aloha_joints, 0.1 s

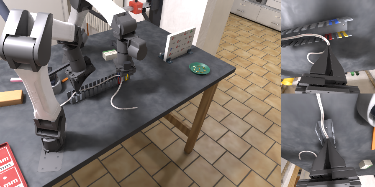R joints 75 -5 125 52 99 40, 122 -67 850, 19 10 -98, -56 83 -2, 0. L joints 52 32 77 69 90 -28, 311 14 861, 1 -3 -100, 98 18 1, 1. Camera 236 -794 1450, 16 75 -65, 99 -14 8
[0.902, 0.557, 1.342, 1.212, 1.564, -0.488, 0.02, 1.304, -0.094, 2.183, 0.903, 1.725, 0.691, 0.01]

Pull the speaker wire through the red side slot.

[0.899, 0.557, 1.347, 1.202, 1.563, -0.492, 0.00, 1.289, -0.077, 2.219, 0.853, 1.722, 0.701, 0.00]
